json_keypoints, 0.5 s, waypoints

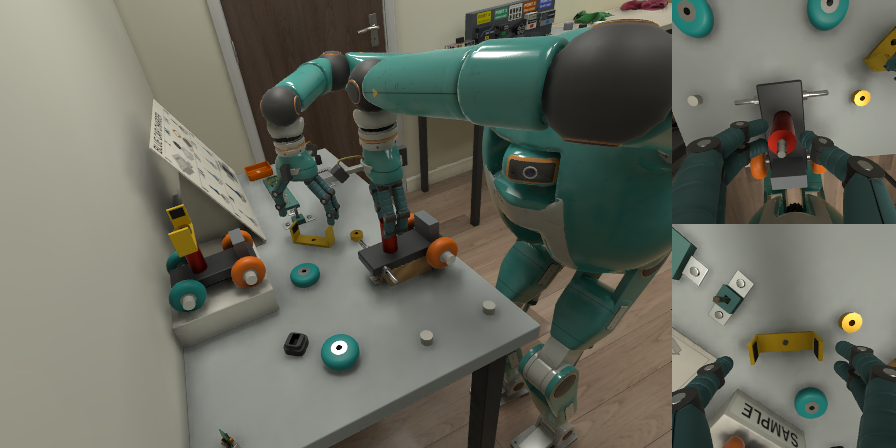R 531 -198 77, 0 -1 -100, -69 72 0, 108, tips 0 -63 145, 12 62 147, -12 62 147. L 435 -4 121, 0 1 -100, -15 -99 -1, 32, tips 0 25 145, 12 -24 147, -12 -24 146. Base. Camera 679 493 489, -24 -80 -54, -91 38 -16
{"right": {"points": [531.6, -197.0, 197.3, 575.2, -244.2, 77.4, 486.9, -151.6, 77.2], "thumb": [0.0, -63.2, 145.3], "index": [11.5, 61.9, 147.0], "middle": [-11.5, 61.9, 146.9]}, "left": {"points": [434.7, -4.9, 240.6, 430.6, -30.1, 120.5, 438.7, 21.7, 120.8], "thumb": [0.0, 25.2, 145.5], "index": [11.5, -24.4, 146.5], "middle": [-11.5, -24.1, 146.4]}, "base": [0.0, 0.0, 0.000]}

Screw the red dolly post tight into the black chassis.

{"right": {"points": [531.5, -196.8, 197.5, 575.2, -244.1, 77.7, 486.7, -151.3, 77.4], "thumb": [0.0, -63.6, 145.9], "index": [11.5, 62.2, 147.0], "middle": [-11.5, 62.2, 146.9]}, "left": {"points": [434.1, -5.0, 240.6, 431.6, -25.1, 120.5, 437.5, 17.0, 120.8], "thumb": [0.0, 20.7, 145.5], "index": [11.5, -19.9, 146.5], "middle": [-11.5, -19.6, 146.4]}}
